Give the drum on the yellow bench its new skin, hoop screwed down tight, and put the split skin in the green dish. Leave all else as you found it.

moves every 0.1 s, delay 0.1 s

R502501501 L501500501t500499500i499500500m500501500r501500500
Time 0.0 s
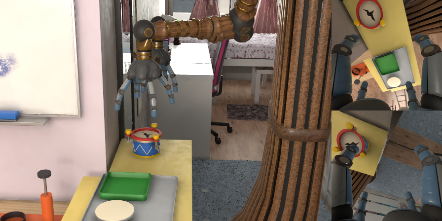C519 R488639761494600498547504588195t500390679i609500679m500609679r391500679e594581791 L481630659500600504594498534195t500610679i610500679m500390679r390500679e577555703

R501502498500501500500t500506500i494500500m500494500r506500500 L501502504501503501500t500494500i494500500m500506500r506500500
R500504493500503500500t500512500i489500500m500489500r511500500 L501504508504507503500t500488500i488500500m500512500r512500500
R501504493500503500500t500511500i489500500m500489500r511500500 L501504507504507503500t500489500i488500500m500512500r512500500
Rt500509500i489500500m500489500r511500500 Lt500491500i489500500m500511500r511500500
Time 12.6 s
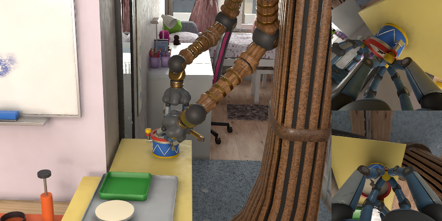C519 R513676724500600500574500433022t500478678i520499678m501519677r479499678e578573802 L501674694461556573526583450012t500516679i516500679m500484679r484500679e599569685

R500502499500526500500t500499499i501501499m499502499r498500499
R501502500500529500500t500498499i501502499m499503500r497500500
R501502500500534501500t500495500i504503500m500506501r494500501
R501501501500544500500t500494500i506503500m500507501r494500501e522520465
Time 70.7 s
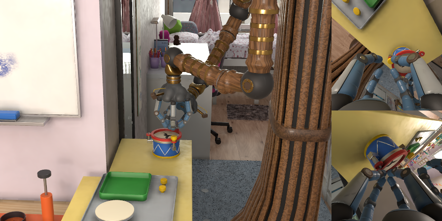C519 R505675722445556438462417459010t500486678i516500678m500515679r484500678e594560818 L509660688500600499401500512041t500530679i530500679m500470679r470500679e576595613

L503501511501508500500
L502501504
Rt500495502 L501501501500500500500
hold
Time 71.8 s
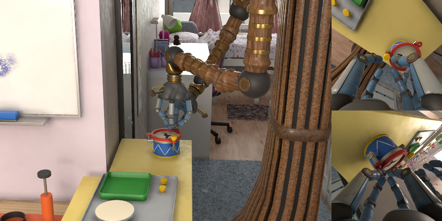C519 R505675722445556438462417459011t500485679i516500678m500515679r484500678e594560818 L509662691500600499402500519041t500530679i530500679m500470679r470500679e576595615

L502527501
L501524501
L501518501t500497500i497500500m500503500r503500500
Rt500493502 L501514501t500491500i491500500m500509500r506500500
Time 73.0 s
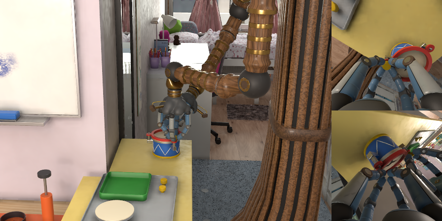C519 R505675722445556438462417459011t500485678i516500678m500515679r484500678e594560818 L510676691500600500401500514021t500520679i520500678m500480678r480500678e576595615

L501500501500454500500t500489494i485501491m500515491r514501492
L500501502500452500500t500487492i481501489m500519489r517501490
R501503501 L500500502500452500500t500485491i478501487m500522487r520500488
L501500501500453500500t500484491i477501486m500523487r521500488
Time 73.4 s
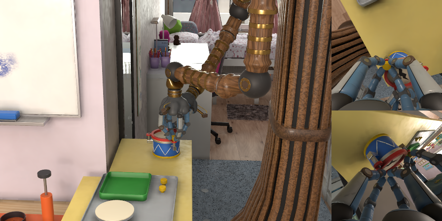C519 R505675722445556438462417459011t500484679i516500678m500515679r484500678e594560818 L510676691500600500415500447020t500520678i520500678m500480678r480500677e577595615

L501500501500453500500t500483491i476501486m500523486r521500487
R501503501t500493503 L501500501500452500500
Rt500493504 L500500501500452500500t500483490i476501485
L501501501500453500500r521501487
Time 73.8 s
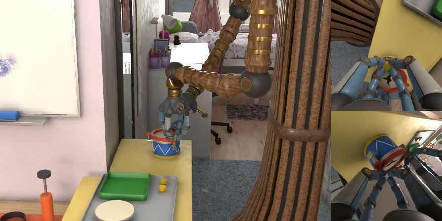C519 R505675722445556438462417459012t500484679i516500678m500515679r484500678e594560818 L510676691500600500471500404019t500519678i519500678m500480678r480500677e577595616

L501501501500453500500t500484491i477501486
L501500502500453500500
L500500501500452500500
Rt500493503 L501500501500452500500
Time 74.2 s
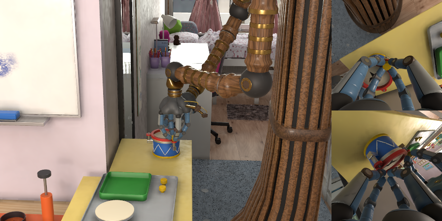C519 R505674722445556438462417459012t500484679i516500678m500515679r484500678e594560818 L510676691500600500542500409019t500519678i519500678m500480678r480500677e577595617

L501500501500453500500
L501500501500453500500r520501488
L501501501500452500500e504500491
L501501501500452500500
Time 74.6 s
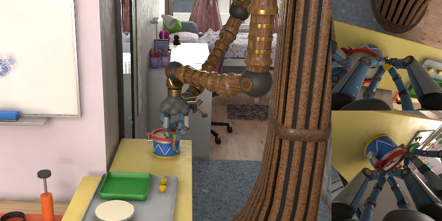C519 R505674722445556438462417459011t500484679i516500678m500515679r484500678e594560818 L510676691500600499592500460019t500519678i519500678m500480678r480500677e577595617

L501500501500453500500
Rt500493502 L500500501500453500500
L501500501500453500500
L501500501500452500500
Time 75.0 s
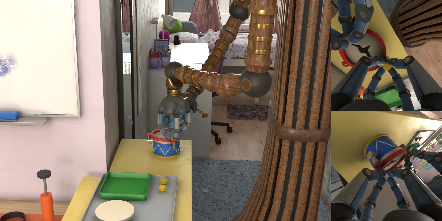C519 R505674722445556438462417459012t500484679i516500678m500515679r484500678e594560818 L510676691500600500595500531019t500519678i519500678m500480678r480500677e578595617

Rt500493503 L501501501500452500500
L501501501500453500500
L501500501500453500500
L501500501500453501500
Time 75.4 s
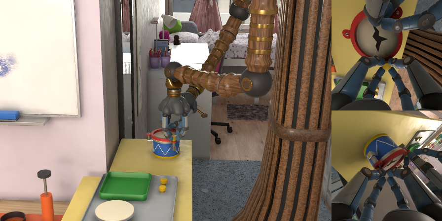C519 R505674722445556438462417459012t500484678i516500678m500515679r484500678e594560818 L510676691501600500550499586019t500519678i519500678m500480678r480500677e578595618

L501500501500452501500
L501501501500462500500t500491495i487501493m500513493r511501494
Lt500499500i499500500m500501500r501500500
L501501502500507500500t500501500i501500500m500499500r499500500
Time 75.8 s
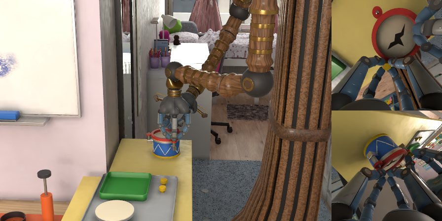C519 R505674722445556438462417459012t500484678i516500678m500515679r484500678e594560818 L509676691500600500492500600020t500520678i519500678m500480678r480500678e579595618

L501501502500529500500t500501500i501500500m500499500r499500500
L501502502500543500500t500502499i502500499m500498499r498500499
L501502502500547500500t500503499i502501499m501498499r498500499
L500501501500547500500t500508500i508501500m501493500r492499500
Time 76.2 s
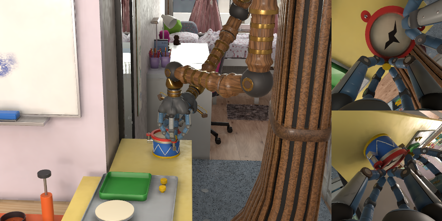C519 R505674722445556438462417459012t500484678i516500678m500515679r484500678e594560818 L510676691500600500538499593025t500522678i522499678m499477678r477501678e578595618

Rt500494504 L500501501500547500500m501492500
L501501501500547500500m500495501r495500502
L501501501500547500500r498500501
L501501501500547500500
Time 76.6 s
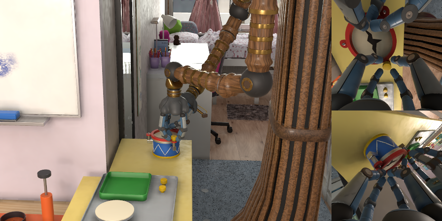C519 R505674722445556438462417459011t500484679i516500678m500515679r484500678e594560818 L510676691500600500589499545039t500529679i529500679m500470678r470500679e578595617

L501501501499547500500
L501501501499547500500
L501501501500547500500
L501501501500547500500
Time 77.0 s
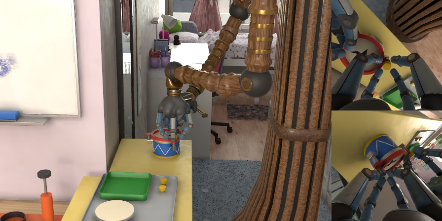C519 R505674722445556438462417459011t500485679i516500678m500515679r484500678e594560818 L510676691500600500597499474039t500529679i530500679m500471679r470500679e578595617

Rt500493502 L501501501500547500500
L501501502500547500500e502500489
L501501501500547500500
L501501501500548500500
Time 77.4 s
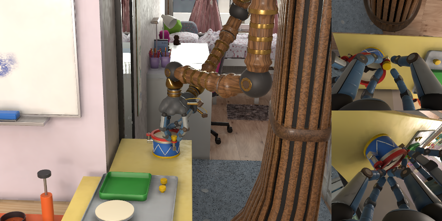C519 R505675722445556438462417459012t500484679i516500678m500515679r484500678e594560818 L510676691500600500555500417039t500529679i530500679m500471679r470500679e577595616

L500501501500547500500
L501501502500547500500
Rt500494503 L501501502500547501500
L501501501500547501500
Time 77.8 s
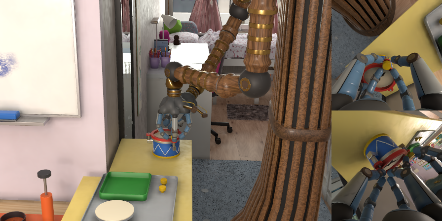C519 R505674722445556438462417459012t500484679i516500678m500515679r484500678e594560818 L510676691500600500486500401039t500529679i530500679m500471679r470500679e577595616

L501501500500547500500
L501501501500547500500
L501501502500547500500
L501501501500547500500
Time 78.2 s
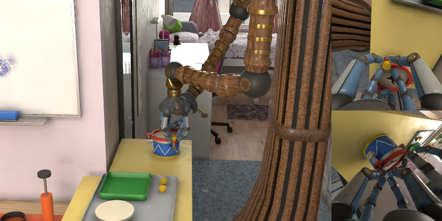C519 R505674722445556438462417459012t500484679i516500678m500515679r484500678e594560818 L510676691500600500424500435039t500529679i530500679m500471679r470500679e576595616

L501501501500547501500t500497500i497500500m500503500r503500500
L501501501500547501500t500491500i492500500m500509500r508500500
Rt500495503 L501501501500546500500t500498499i497500499m500503499r503500499
L501501501500531500500t500499500i499500500m500501500r501500500
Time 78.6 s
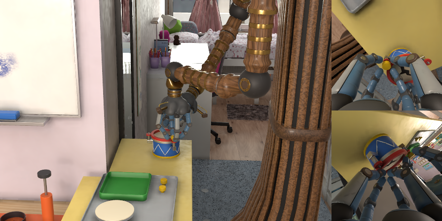C519 R505674722445556438462417459012t500484679i516500678m500515679r484500678e594560818 L510676691500600501400500502030t500524679i526500679m500475679r474500679e576595615

Lt500497500i496500500m500504500r504500500
Lt500497501i497500501m500504501r503500501
L500501501500500500500t500496500i495500500m500505500r504500500
Lt500498499i496500498m500504498r504500498
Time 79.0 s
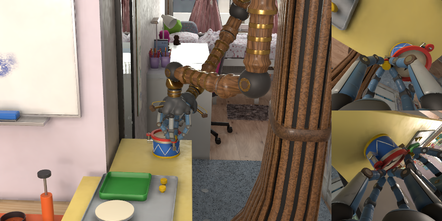C519 R505675722445556438462417459011t500485679i516500678m500515679r484500678e594560818 L510676691500600501402500520025t500522679i523500679m500478679r477500679e576595615

Lt500492496i488500493m500512493r512500494
L501501502500498500500t500488493i482500489m500519489r517500490
L501500502499483500500i483500491
L501500501499465500500m500517491r515500492
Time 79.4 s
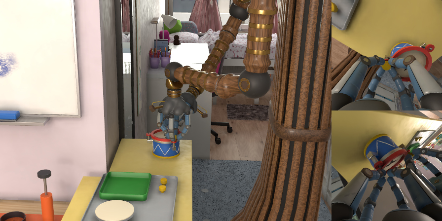C519 R505675722445556438462417459011t500485679i516500678m500515679r484500678e594560818 L509676691500600501401500516020t500520678i521500678m500480678r481500677e576595616

Rt500494502 L501501501500455500500t500489494i483499490m500518490r516500491
L501501501500452500500t500487493i480499489m500520489r518500490
L501500501500452500500t500485491i477499486m499523486r521501487
L501500501500453500500m499524485
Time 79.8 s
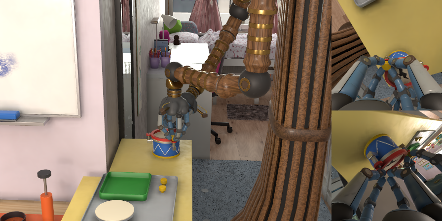C519 R505675722445556438462417459012t500484679i516500678m500515679r484500678e594560818 L509676691500600500413500451020t500520678i520500678m500480678r481500677e577595616

L501500501500453500500
L501500501500452500500
L501500501500452500500
L500500501500453500500
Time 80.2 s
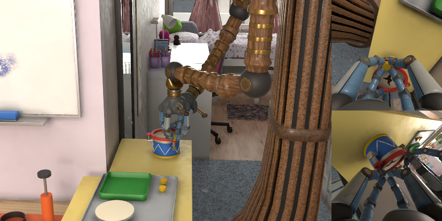C519 R505675722445556438462417459012t500484678i516500678m500515679r484500678e594560818 L510676691500600500468500405020t500519677i520500678m500480678r481500677e577595616

L501501501500453500500
L501500501500452500500
L501500502500453500500e503500492
L500500502500453500500
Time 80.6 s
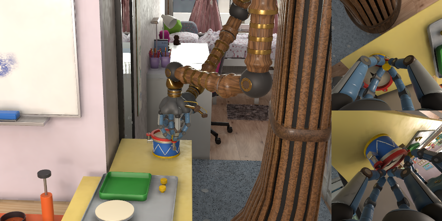C519 R505675722445556438462417459012t500484678i516500678m500515679r484500678e594560818 L510676691500600500539500408020t500519677i520500678m500480678r481500677e577595616

Rt500495503 L501500501500453500500
L501501501500452500500
L501501501500452500500
L501500502500453500500
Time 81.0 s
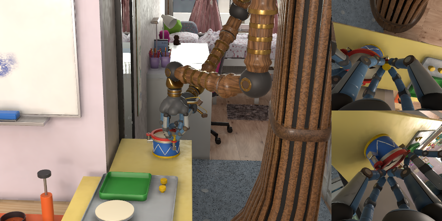C519 R505675722445556438462417459011t500485679i516500678m500515679r484500678e594560818 L510676691500600499590500457020t500520677i520500678m500480678r481500677e577595617

L500500502501453500500
L501501501501453500500
L501501501500452500500
L501500502500452500500
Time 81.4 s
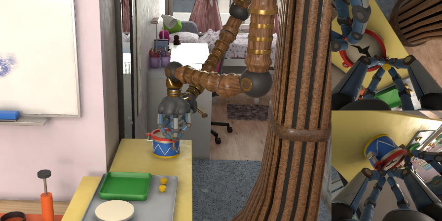C519 R505675722445556438462417459011t500485679i516500678m500515679r484500678e594560818 L510676691500600500596500528020t500520677i520500678m500480678r481500677e578595617

L501500502500453500500
L501501501500453500500
L501501501500452500500
L501501501500452500500
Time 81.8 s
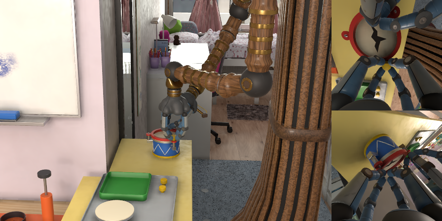C519 R505675722445556438462417459011t500485679i516500678m500515679r484500678e594560818 L509676691500600500553500585020t500520677i520500678m500480678r481500677e578595618

L501500501500453500500
L501500501500459500500t500490495i485499492m500515492r514501493
Rt500494502 L501501502500478500500t500498498i496500498m500504498r503500498
L501501501500502500500t500501500i501500500m500499500r499500500
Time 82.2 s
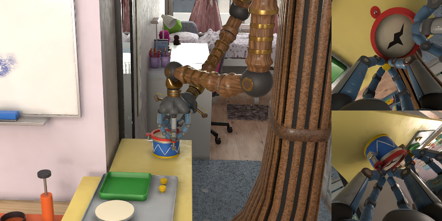C519 R505675722445556438462417459011t500485679i516500678m500515679r484500678e594560818 L510676691501600500492500600020t500520678i520500678m500480678r481500677e579595618

L501501501500526500500t500501500i501500500m500499500r499500500
L501501501500541500500t500502500i502500500m500498500r499500500
L501501502500546500500i502500499m500498499r498500499
L501501502500547500500t500506500i506501500m501493500r494500500
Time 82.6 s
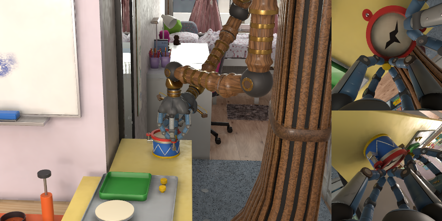C519 R505675722445556438462417459012t500484678i516500678m500515679r484500678e594560818 L510676691501600500534500594025t500522678i523500678m500477678r478500678e578595618

L501501501500548500500t500506501i506500501r493500501
Rt500495503 L500501501500548500500t500505501i505500501
L501501501500547500500t500503501
L501501501500547500500e503500489
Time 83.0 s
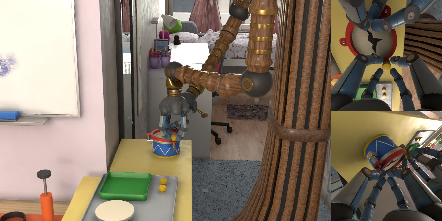C519 R505675722445556438462417459011t500484679i516500678m500515679r484500678e594560818 L509676691500600500588500547038t500528679i528500678m500471678r472500678e578595618

L501501501500547500500i501500500r499500500
L501501501500547500500
L500501501500547500500
L500501501500547500500r499500501
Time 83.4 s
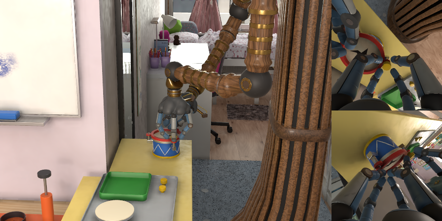C519 R505675722445556438462417459011t500485679i516500678m500515679r484500678e594560818 L510676691500600500597500477039t500530679i529500678m500471678r471500678e577595617

L501501502500547500500
L502501502499547500500
L501501501499547500500
L500501501500547500500
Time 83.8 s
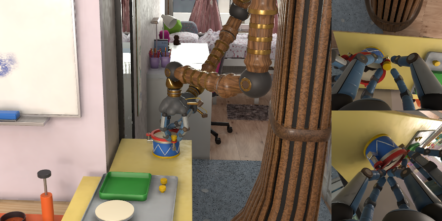C519 R505675722445556438462417459011t500485679i516500678m500515679r484500678e594560818 L510676691500600500558500418039t500530679i530500679m500471678r470500679e577595617

L501501501500547500500
L502501501500547500500
L501501501500547500500
L500501501500547500500
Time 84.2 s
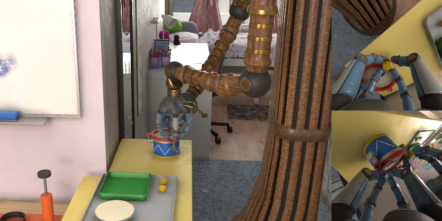C519 R505675722445556438462417459011t500485679i516500678m500515679r484500678e594560818 L510676691500600500489500401039t500530679i530500679m500471678r470500679e577595616

L501501501500547500500
L501501501500547501500
L501501501500547501500
L501501501500547500500
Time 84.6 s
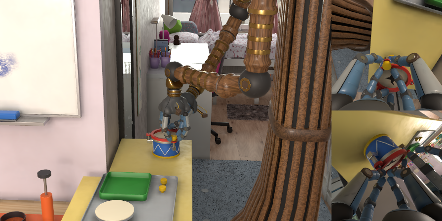C519 R505675722445556438462417459011t500485679i516500678m500515679r484500678e594560818 L509676691500600500426500433039t500530679i530500679m500471678r470500679e577595616

L501501502500547500500t500497500i499500501m500501501r503500500
L501501502500547500500t500492500i493500501m500507501r509500500
L501501501500546500500t500495500i489500500m500510500r506500500
L501501501500534500500t500495499i494500499m500506499r507500499
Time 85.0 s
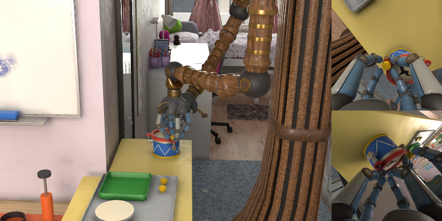C519 R505675722445556438462417459011t500485679i516500678m500515679r484500678e594560818 L509676691500600500400500498031t500525679i527500680m500474680r474500680e576595616

Rt500494502 L501501501500515501500t500499500r503500499
Lt500494498i492500496m500507496r509500496
L501501501500500500500t500489494i483500491m500516491r516500491
Lt500487493i481500490m500518490r518500490
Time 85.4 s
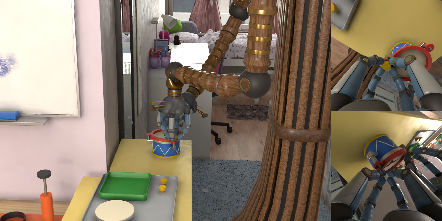C519 R505675722445556438462417459012t500484678i516500678m500515679r484500678e594560818 L510676691500600500402499520023t500521679i522500679m500479678r480500678e576595615

hold
L501500501500487500500m500517491
L501500501500468500500i482501490
L501501501500456500500t500487493i480500488m500519489r519500489
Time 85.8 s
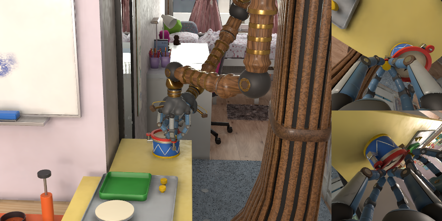C519 R505675722445556438462417459012t500484678i516500678m500515679r484500678e594560818 L510676691500600500400500506021t500520678i521500678m500480678r481500678e576595615

L501501501500453500500t500486492i478500487m500521488r521500488e503499490
Rt500495503 L501500501500452500500t500484491i476500485m500523486r523500486
L501500501500452500500
L500500501500452500500m499523486
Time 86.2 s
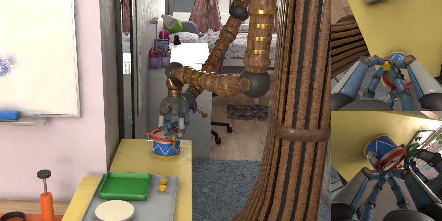C519 R505675722445556438462417459012t500484679i516500678m500515679r484500678e594560818 L510676691499600500421500439020t500520678i520500678m501481677r481500677e576595615

L501500501500453500500
L501500501500453500500
L501500501500453499500
L500500501500452499500
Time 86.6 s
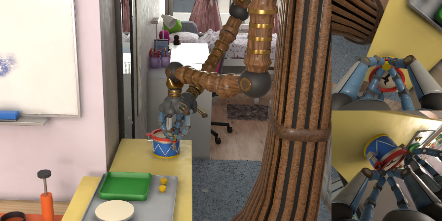C519 R505675722445556438462417459011t500485679i516500678m500515679r484500678e594560818 L510676691499600500482500402020t500520678i520500678m501481677r481500677e577595616

L501501501500452500500
L501501501500453500500
L501500501500453500500
L500500501500452500500
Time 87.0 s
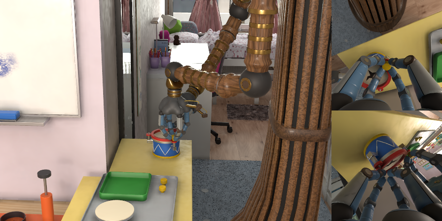C519 R505675722445556438462417459011t500484679i516500678m500515679r484500678e594560818 L510676691500600500552500414020t500520678i520500678m501481677r481500677e577595617

L501500502500452500500
L501500502500453500500
L501501501500453500500i476499485r522502486
L501501501500453500500
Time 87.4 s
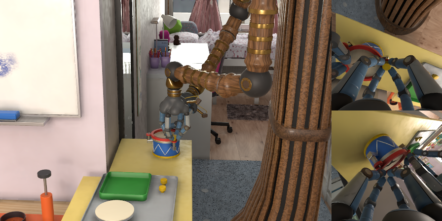C519 R505675722445556438462417459011t500484679i516500678m500515679r484500678e594560818 L510676691500600500596500470020t500520678i520500678m501481677r481500677e578595617

L501501501500453500500
L500500502500452500500
L501500502500452500500
L501500502500453500500
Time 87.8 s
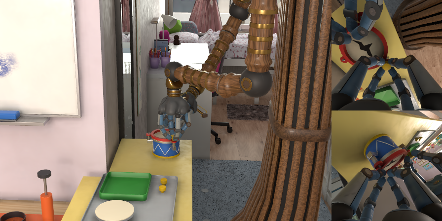C519 R505675722445556438462417459011t500485679i516500678m500515679r484500678e594560818 L509676691501600500591500542020t500520678i520500678m500481677r481500677e578595618

L501501501500453500500
L501501501500452501500
L501501501500452501500
L501500502501453500500
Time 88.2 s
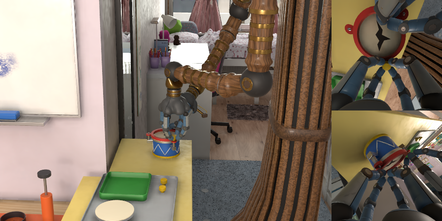C519 R505675722445556438462417459011t500485679i516500678m500515679r484500678e594560818 L510676691500600500540500592020t500520678i520500678m500481677r481500677e579595618

Rt500495502 L501500502501457500500t500488493i482499489m499518490r517501490e506500491
L501501501500474500500t500496498i494500497m500506497r506500497
L500501501500496500500t500501500i501500500m500499500r499500500
L500501502500521500500t500501500i501500500m500499500r499500500
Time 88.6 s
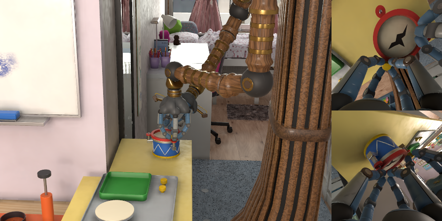C519 R505675722445556438462417459011t500485679i516500678m500515679r484500678e594560818 L510676691500600500492500600021t500521678i521500678m501480678r480500678e578595617

L501501502500539500500t500502500i501500500m500499500r499500500
L501501501500546500500t500502499i502501499m501499499r498500499
L501502501500548500500t500506500i506501499m501495499r494500499
L501502501500548500500t500506500i507501500m501493500r491500500
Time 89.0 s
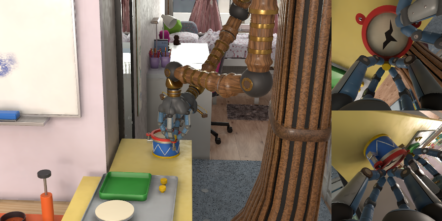C519 R505675722445556438462417459011t500485679i516500678m500515679r484500678e594560818 L509676691501600500547499588026t500523678i523500678m500477678r478500677e578595617

L501501501500547500500t500505501r493500501
L501501501500547500500i503500501m500496501r496500502
L501501501500547500500
L501501501500547500500t500501501
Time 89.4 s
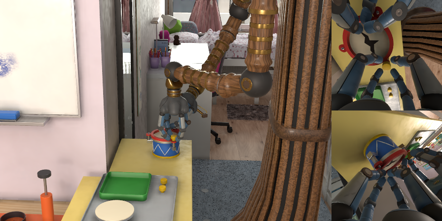C519 R505675722445556438462417459011t500485679i516500678m500515679r484500678e594560818 L510676691501600500594499534039t500529678i529500678m501471678r470500679e578595617

L501501501500547501500
L501501501500547501500
L501501501499547500500
L500501502499547500500
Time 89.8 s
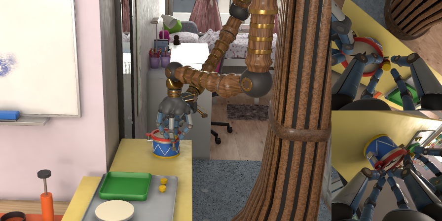C519 R505675722445556438462417459011t500484679i516500678m500515679r484500678e594560818 L510676691500600500593500463040t500530679i530500678m501471678r470500679e578595617

L500501502500547500500
Rt500495503 L501501501500547500500
L501501501500547500500
L501501501500547500500
